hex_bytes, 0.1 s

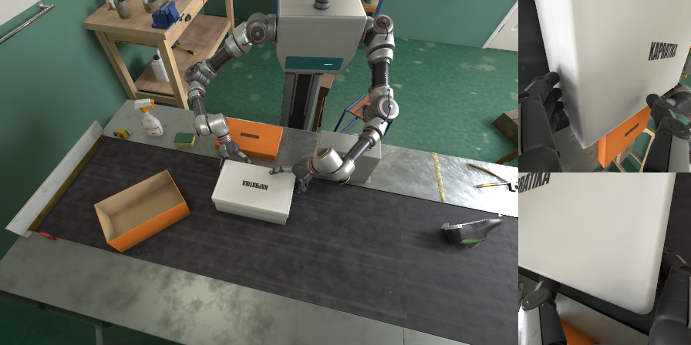R -92 980 667, 35 75 -56, -92 40 -4, 118, tips 0 -67 146, 23 70 146, 0 70 146, -23 70 146. L 113 935 586, -63 77 10, -75 -63 22, 119, tips 0 69 145, 23 -67 147, 0 -67 147, -23 -67 147. Base. Camera 1038, 0 83 56, 100 0 0

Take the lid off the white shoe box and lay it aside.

7DC8137B98008008000E78007D27FA8008138038008128038008128047F87DD7CB8008008001338008008008008008008008008008007ED7FA800800800
